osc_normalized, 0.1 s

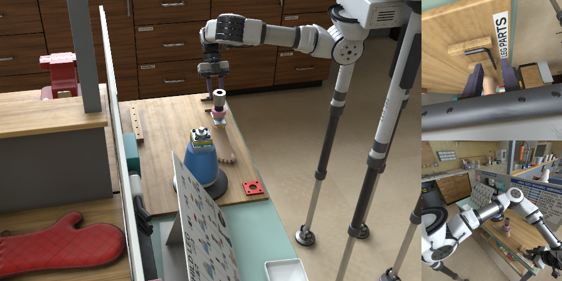R 584 -234 850, 0 64 -76, -100 0 -1, 30. Base. Camera 989 1281 1865, -20 -76 -62, -97 23 3

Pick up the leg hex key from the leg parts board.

[0.000, 0.029, -0.036, 0.000, 0.000, 0.000, 0.45, 0.000, 0.000, 0.000]
